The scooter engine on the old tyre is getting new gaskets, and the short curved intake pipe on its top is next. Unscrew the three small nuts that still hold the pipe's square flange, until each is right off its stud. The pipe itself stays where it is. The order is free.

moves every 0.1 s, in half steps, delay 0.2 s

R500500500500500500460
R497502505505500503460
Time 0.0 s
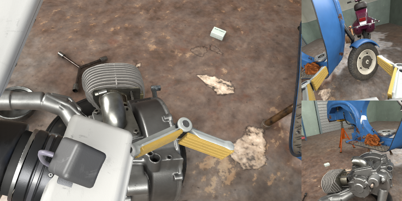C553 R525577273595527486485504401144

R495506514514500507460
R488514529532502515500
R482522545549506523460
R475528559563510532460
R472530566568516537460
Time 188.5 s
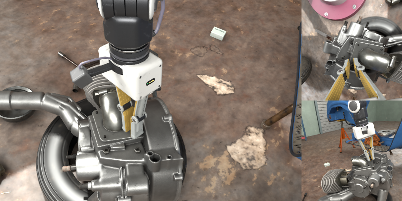C553 R502631334509598485430517570013

hold
hold
R500498498
R499494496500498500500
R497490486502488500500
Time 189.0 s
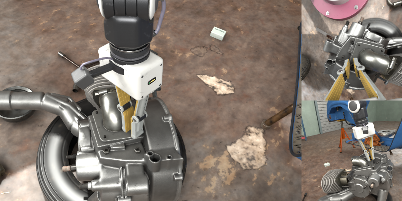C553 R502631335508599485430517569013

R494488475502476501500
R491492455501464506500
R489498443500458508500
R490512441496462511500
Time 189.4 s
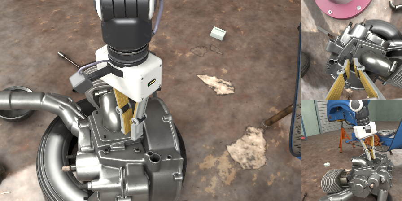C553 R501630331509599487423515562013

R494522450496470509500
R498530466496482507500
R499530480
R500524490498496500500
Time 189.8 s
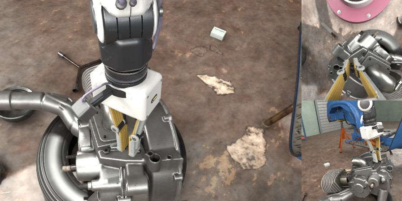C553 R500632323506599487412512546013

R501516498500498500510
R500508498500500500505
hold
hold
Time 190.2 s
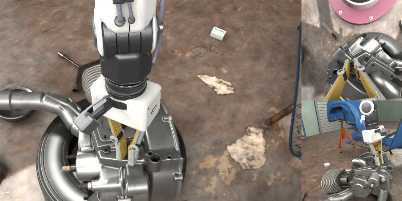C553 R500636321506599486411512544015

R500502500
hold
hold
hold
hold
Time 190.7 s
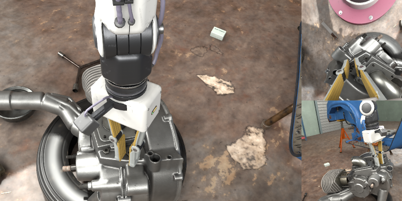C553 R500636321506599486411511544018

R500494502
R501486504
R500470508
R498456509500498500540
R488440511498496500540
R478426511496494501540
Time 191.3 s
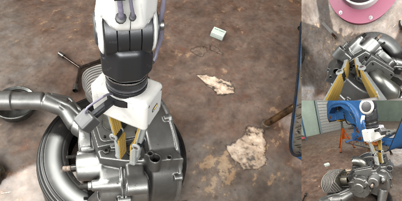C553 R500633322506599486411512544018

R468416512497492503540
R463408511495490503540
R462404511495490503540
R462404511495490503532
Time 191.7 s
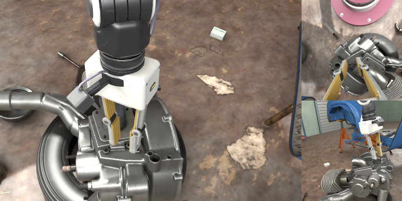C553 R497621324506599485410512541054

R465416508497490503500
R472434504499492502500
R482460502
hold
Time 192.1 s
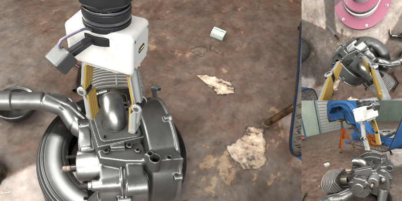C553 R491606326506598484407511535090

R496494499
hold
hold
hold
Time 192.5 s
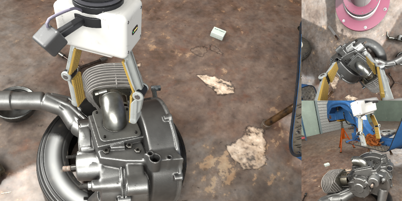C553 R490603326506598484407511534090

hold
hold
hold
hold
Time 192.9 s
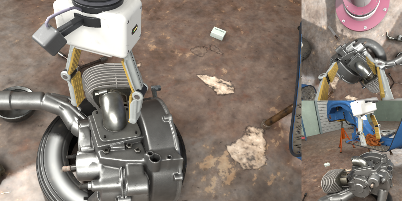C553 R490603326505598484407511534090

hold
hold
hold
hold
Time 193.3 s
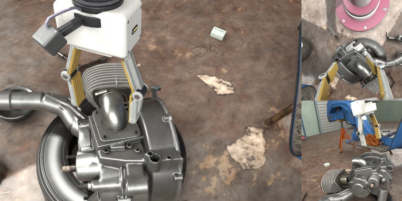C553 R490603326505598484407511534090

done
